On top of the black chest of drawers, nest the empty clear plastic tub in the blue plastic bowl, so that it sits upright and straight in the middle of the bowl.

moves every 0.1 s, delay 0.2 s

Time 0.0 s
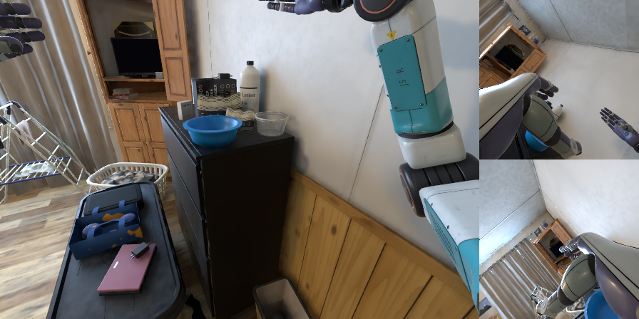C526 R509469370402501521520473594093t515490622i521603619m504605623r487605619l472601598e587549323 L432493325589496545543537418093t515510622i521397619m504395623r487394619l472399598e409581254

hold
R500499499
Ri501500500r500493502l500498501
Ri502500500m501500500r500464501l501481507 L500499499
Rm502500500r501441485l504457503
Ri502500500m502500500r503437465l509439482
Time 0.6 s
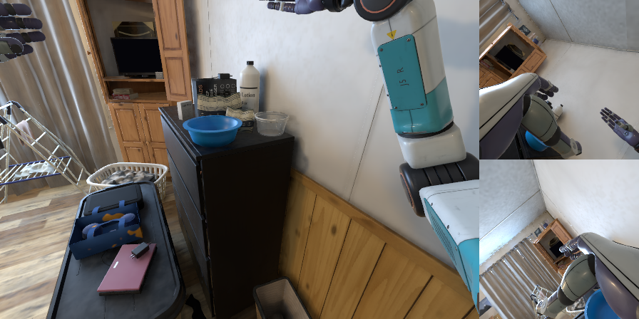C526 R509469370402501521520473594093t515490622i521603619m504605623r487604620l472601599e587549323 L432493325589496545543537418093t515510622i521397619m504395623r487394619l472399598e409581254

Rr505459461l509450468
Rr503483470
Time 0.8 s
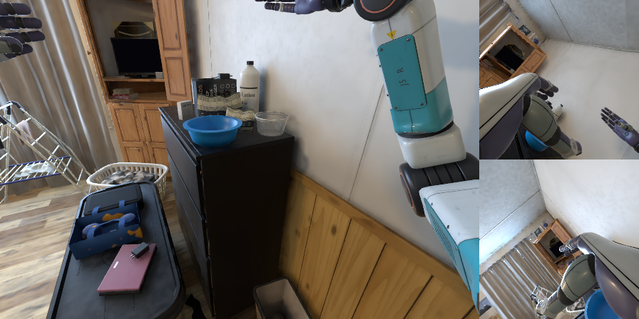C526 R509469370402501521520473594093t515490622i523603619m505605623r487573621l472583605e587549323 L432493325589496545543537418093t515510622i521397619m504395623r487394619l472399598e409581254

Rr501497490l503492483
R500500500r500499493l502498494
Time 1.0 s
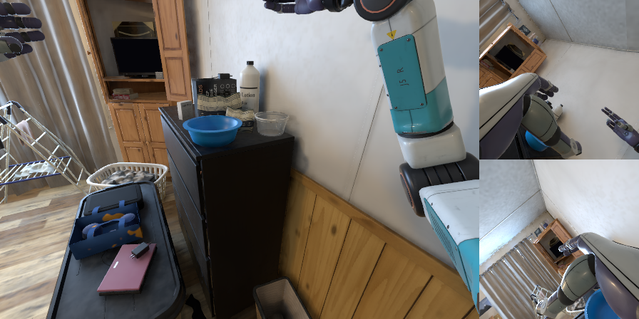C526 R509469370402501521520473594093t515490622i524603619m506605623r491533588l480537582e587549323 L432493325589496545543537418093t515510622i521397619m504395623r487394619l472399598e409581254

R500502504497502500500t500504500i500497501m500496500l501499497
R499505510492505500500t500507500i500494502m500493500
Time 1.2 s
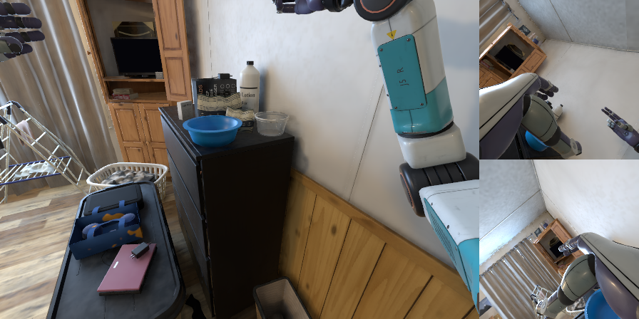C526 R509469370402501521520473594093t515490622i524603619m506605623r491532581l481533574e587549323 L432493325589496545543537418093t515510622i521397619m504395623r487394619l472399598e409581254

R497510518484510500500t500510500i500491503m500490500
R497514525477514500500t500511500i500492502m500489500
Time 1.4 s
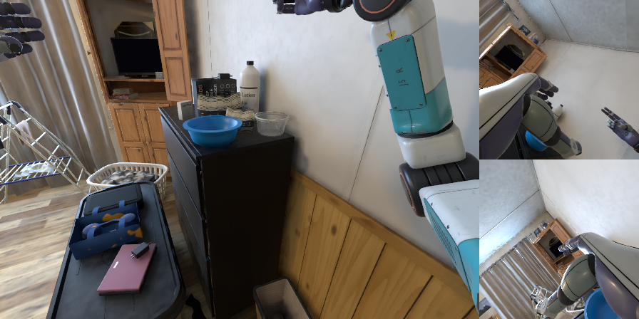C526 R509469370402501522521475595093t515491622i524603619m506604623r491532579l482533572e587549323 L432493325589496545543537418093t515510622i521397619m504395623r487394619l472399598e409581254

R498515527473517501500t500511500i500491502m500489500
R500516525471520502500t500512500i500491501m500488500
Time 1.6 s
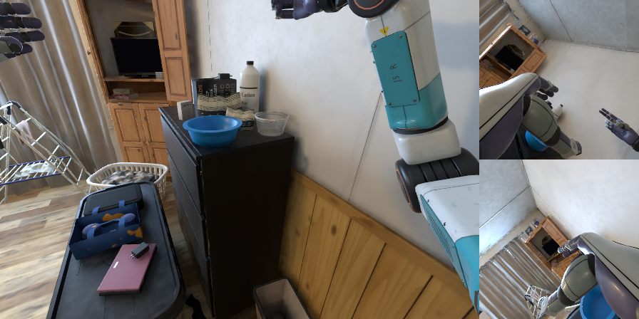C526 R509472374404504528527486595087t515497622i524598621m506599623r491532578l481532571e584547325 L432493325589496545543537418093t515510622i521397619m504395623r487394619l472399598e409581254

R501515523471521504500t500510500i500490501m500488500
R501515521472521506500t500508500i500489500m500488500e473473509
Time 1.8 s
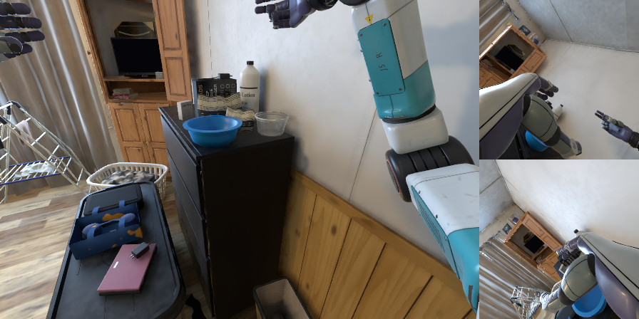C526 R508476382410512541542510590071t515505622i524591622m506590623r491532578l481532571e577540329 L432493325589496545543537418093t515510622i521397619m504395623r487394619l472399598e409581254

R502515519473522507500t500506500i500489500m500495500e483468504
R504514518474523508500t500505500i500495500m500495500e488464501
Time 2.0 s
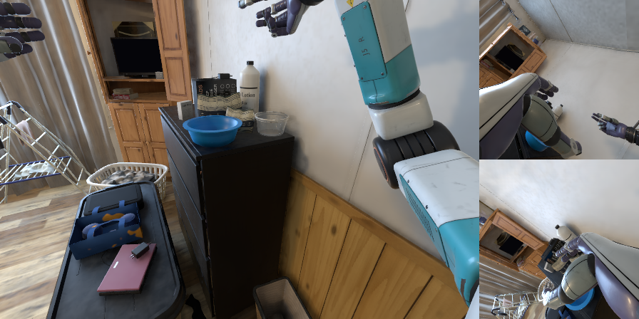C526 R509479387415518549552525581061t515510622i524586623m506584623r491532578l481532571e574537330 L432493325589496545543537418093t515510622i521397619m504395623r487394619l472399598e409581254

R506513517475524510500t500505500i500495500m500497500e489465498 Le500500499
R505513516476524511500t500498500l501500500e488468497
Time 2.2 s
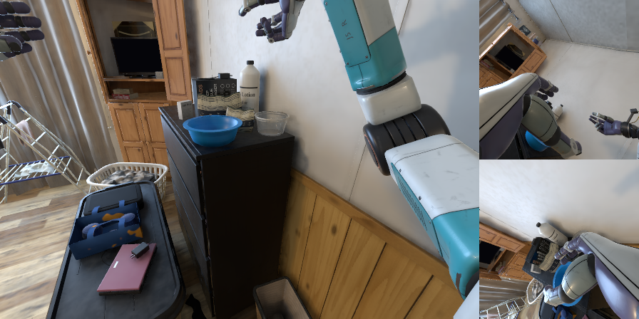C526 R509483391422525558562544565050t515514622i524580623m506578623r491532578l481532571e570530331 L432492325589496545543537418093t515510622i521397619m504395623r487394619l472399598e409581254

R505514516478524513500t501509498i499491499m500491498r500499497l501500498e487470497
R505514515479525514500t500498500i500499500m500499500r500500499l501500500e485472496
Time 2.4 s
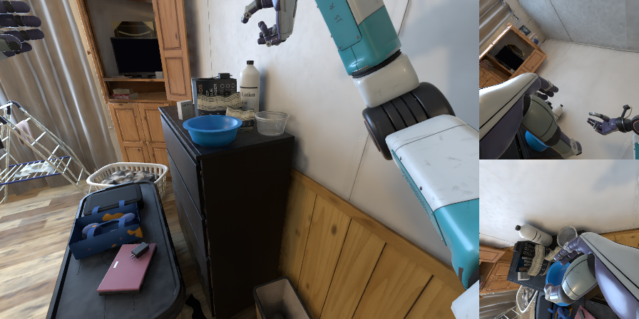C526 R511487396434533568569562537044t515518622i524577623m506576623r491532578l481532571e566519330 L432492325589496545543537418093t515510622i521397619m504395623r487394619l472399598e409581254

R506513514480525515500t500502500e483474496
R506512514482525516500t499499501r500500501e483475495
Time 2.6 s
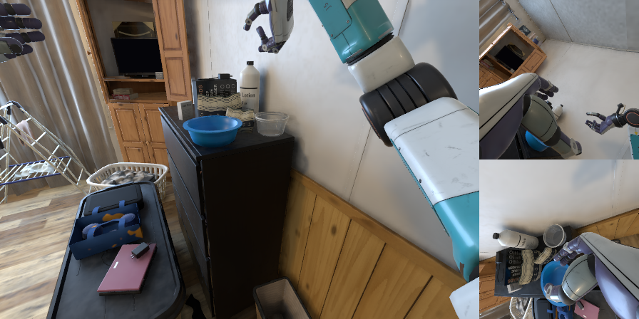C526 R513491400443538573567573513038t516520622i524572623m506572622r491531577l482532570e563514329 L432493325589496545543537418093t515510622i521397619m504395623r487394619l472399598e409582254

R506513513484526516500e483477495
R507513513485527517500e481481495
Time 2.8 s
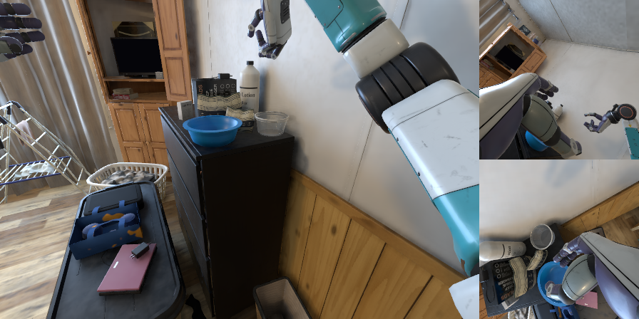C526 R514493403451542576561579495040t515519622i524573623m506573623r491531577l482532570e561511329 L432493325589496545543537418093t515510622i521397619m504395623r487394619l472399598e409581254

R507512513486527518500
R508513513488527519500
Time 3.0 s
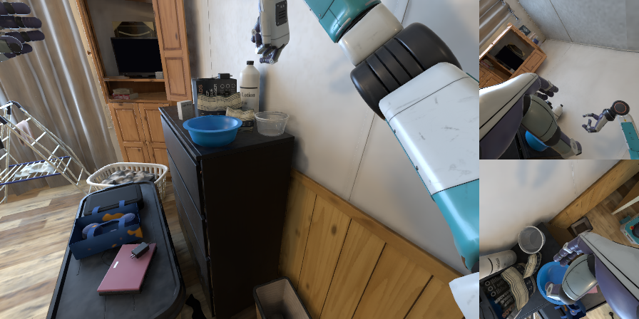C526 R515496406461547579548584474040t515519622i524575623m506575623r491531578l482532570e557506328 L432492325589496545543537418093t515510622i521397619m504395623r487394619l472399598e409581254

R508514513490528519500
R508514513491528519500
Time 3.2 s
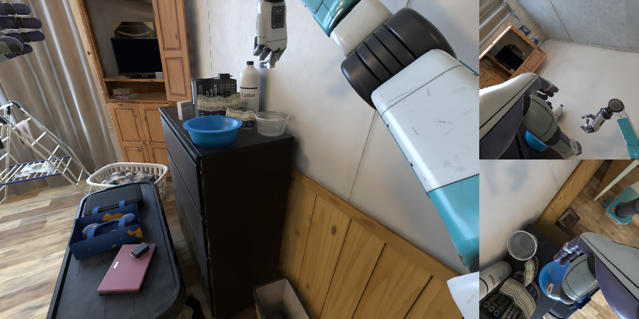C526 R517499409471551581529585457040t515520622i524575623m506575623r491531578l482532570e552502327 L432493325589496545543537418093t515510622i521397619m504395623r487394619l472399598e409581254

R508513512493528519500
R508514511495529520500
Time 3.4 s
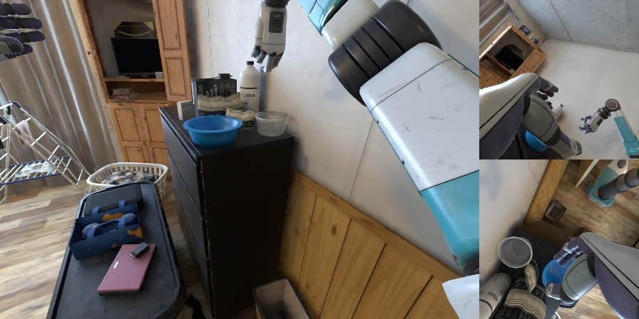C526 R519502412480554582506584446040t515520622i524575623m506575623r491531578l482532570e547501326 L432493325589496545543537418093t515510622i521397619m504395623r487394619l472399598e409581254

R510515512498529520500
R512516513500529520500
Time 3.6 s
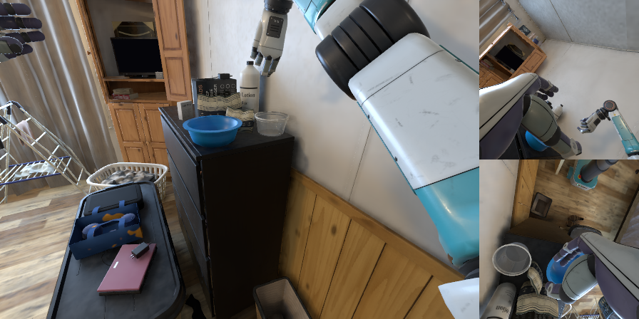C526 R521506415490557582482580442040t515520622i524575623m506575623r491531578l482532570e542498325 L432493325589496545543537418093t515510622i521397619m504395623r487394619l472399598e409581254

R511515512501529520500
R509515511503529520500
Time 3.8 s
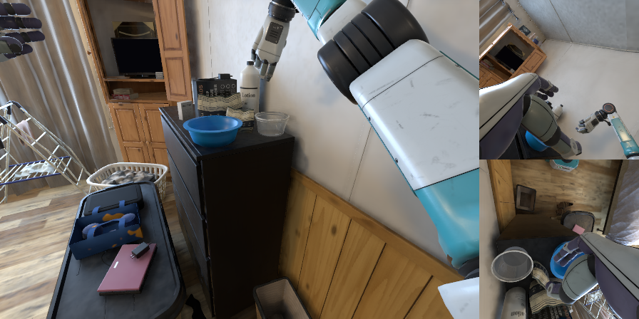C526 R523509417499558582458574447040t515520622i524575623m506575623r491531578l482532570e546502327 L432493325589496545543537418093t515510622i521397619m504395623r487394619l472399598e409581254

R509516511504529521500
R512517512505528521500 L501500500
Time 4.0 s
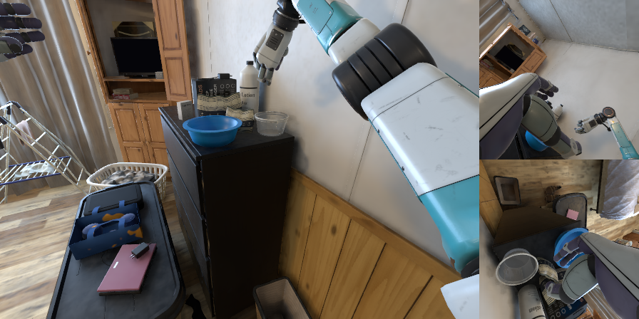C526 R526512420509558581437566459040t515520622i524575623m506575623r491531578l482532570e553508329 L432493325589496545543537418093t515510622i521397619m504395623r487394619l472399598e409581254

R512517513506528520500
R511518513507529519500
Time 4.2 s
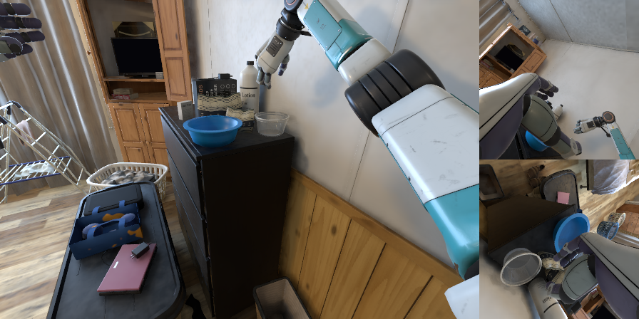C526 R528516423518558580420556477040t515520622i524575623m506575623r491531578l482532570e560516330 L432493325589496545543537418093t515510622i521397619m504395623r487394619l472399598e409581254

R510517511507525516500
R508513508506519512500
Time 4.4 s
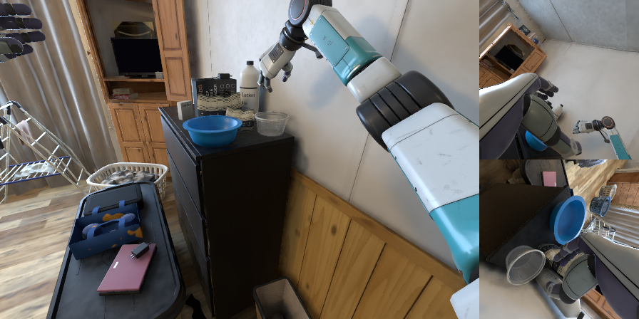C526 R531520426526558577410544497040t515520622i524575623m506575623r491531578l482532570e566522330 L432493325589496545543537418093t515510622i521397619m504395623r487394619l472399598e409581254

R507510506505515510500
R506510506505514510500
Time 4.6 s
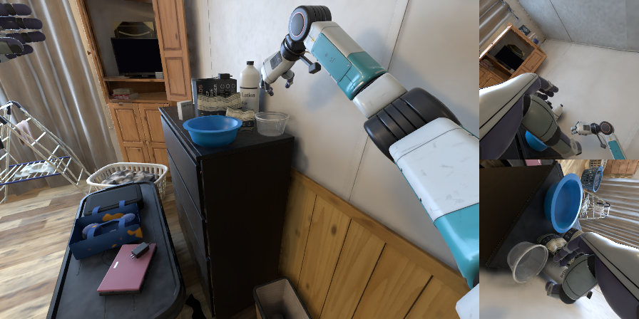C526 R534524428534558574407532518040t515520622i524575623m506575623r491531578l482532570e571528330 L432493325589496545543537418093t515510622i521397619m504395623r487394619l472399598e409581254

R507512507505514509500
R507513508506514508500
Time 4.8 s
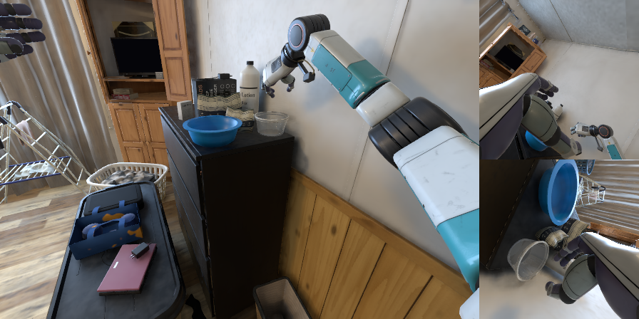C526 R536527430539558572408522532040t515520622i524575623m506575623r491531578l482532570e574532329 L432493325589496545543537418093t515510622i521397619m504395623r487394619l472399598e409581254

R507513508506514508500
R507512508506514508500
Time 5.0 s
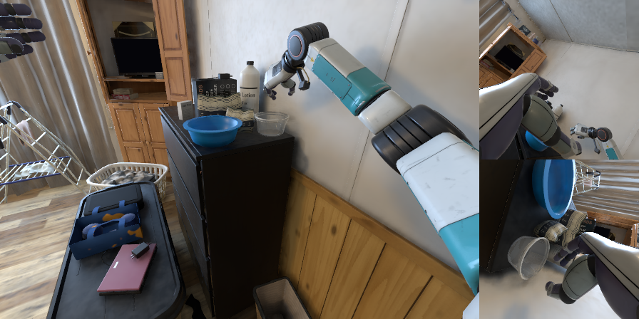C526 R537529431542558570410516540040t515520622i524575623m506575623r491531578l482532570e575533329 L432493325589496545543537418093t515510622i521397619m504395623r487394619l472399598e409581254

R508516510505513508500
R509523513504512507500
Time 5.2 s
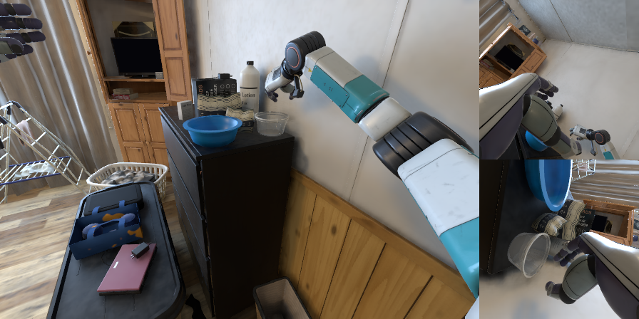C526 R538532433546558568414509550040t515520622i524575623m506575623r491531578l482532570e576536329 L432493325589496545543537418093t515510622i521397619m504395623r487394619l472399598e409581254

R508524513503508504500
R504519510502503501500
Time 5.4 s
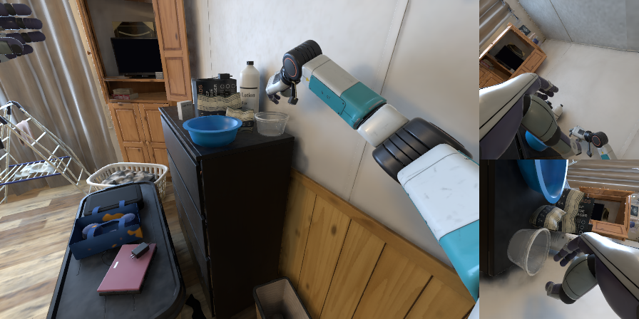C526 R541536436549558564421500561040t515520622i524575623m506575623r491531578l482532570e576540329 L432493325589496545543537418093t515510622i521397619m504395623r487394619l472399598e409581254

R502510505
hold
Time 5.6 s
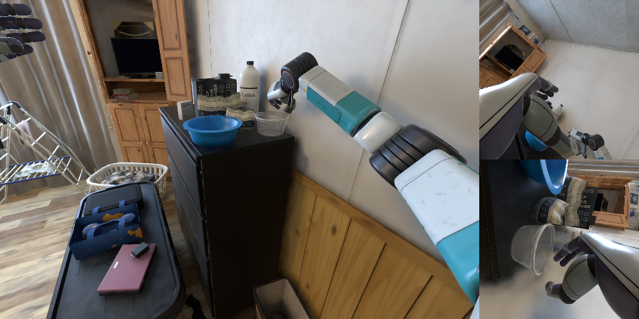C526 R542541438551559563424497565040t515520622i524575623m506575623r491531578l482532570e576541329 L432493325589496545543537418093t515510622i521397619m504395623r487394619l472399598e409581254

R501500499500500500500
R499500500
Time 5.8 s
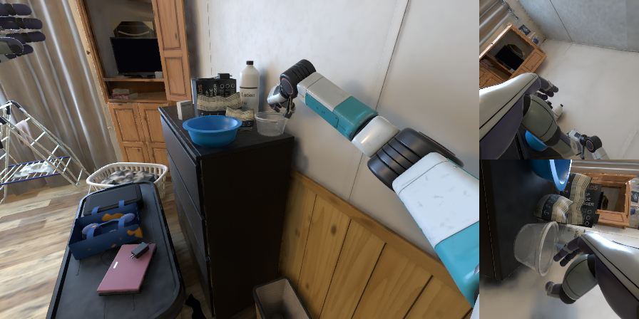C526 R543543440551558563424497565040t515520622i524575623m506575623r491531578l482532570e575542329 L432493325589496545543537418093t515510622i521397619m504395623r487394619l472399598e409581254

hold
hold
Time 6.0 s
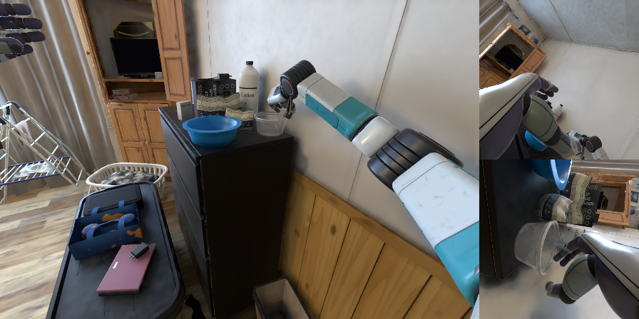C526 R543544440551558563424497565040t515520622i524575623m506575623r491531578l482532570e576542329 L432493325589496545543537418093t515510622i521397619m504395623r487394619l472399598e409581254

hold
hold
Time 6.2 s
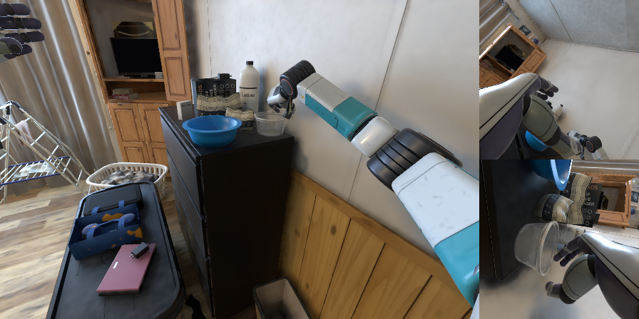C526 R542544440551558563424497565040t515520622i524575623m506575623r491531578l482532570e575542329 L432493325589496545543537418093t515510622i521397619m504395623r487394619l472399598e409582254

R501499499
R502499498
hold
